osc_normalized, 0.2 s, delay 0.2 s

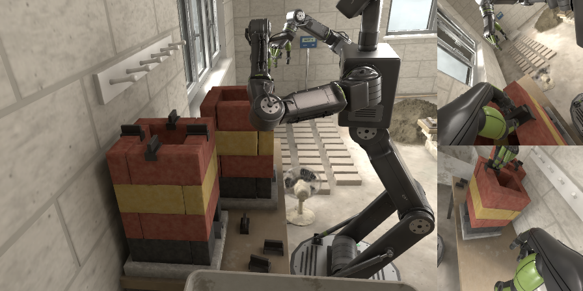R 355 -301 462, 0 0 -100, 58 81 0, 44, tips 15 6 125, 15 87 125, 6 44 74, -10 40 66, -21 39 59. L 366 76 483, 0 -1 -100, -16 99 -1, 7, tips 15 -37 124, 23 -59 125, 6 -59 125, -10 -43 56, -22 -42 51. Base. Camera 155 1264 813, 30 -85 -44, -95 -30 -7

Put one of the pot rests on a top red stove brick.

[0.000, 0.000, 0.000, 0.000, 0.000, 0.000, 0.08, 0.000, 0.000, 0.000, 0.000, 0.000, 0.000, 0.000, 0.000, 0.000, 0.000, 0.000, 0.000, 0.000, 0.000, 0.000, -0.003, 0.000, -0.028, 0.000, 0.000, 0.000, 1.00, 0.000, 0.000, 0.000, 0.000, 0.000, 0.000, 0.000, 0.000, 0.000, 0.000, 0.000, 0.000, 0.000, 0.000, 0.000, 0.000, 0.000, 0.000]
